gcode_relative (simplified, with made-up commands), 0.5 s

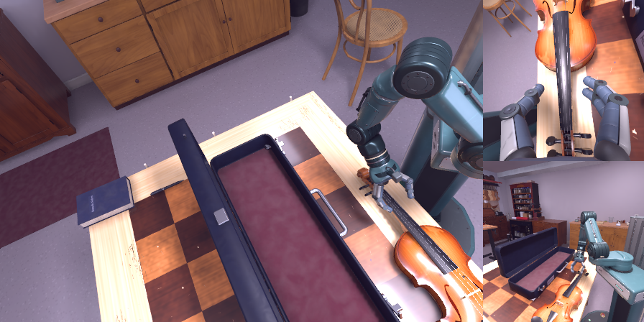R 259 -163 879, 42 56 -71, 67 -72 -18, 55, tips 0 -35 122, 10 34 123, -10 34 123. Camera 722 -297 1694, -48 -34 -81, -35 92 -18

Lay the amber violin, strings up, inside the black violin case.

G91 G1 X-0.4 Y14.4 Z-52.8 A0.0 B0.0 C0.0 S38.7
M100 (thumb) 0.0 7.0 -0.9
M100 (index) 0.0 -5.7 -0.5
M100 (middle) 0.0 -5.7 -0.5
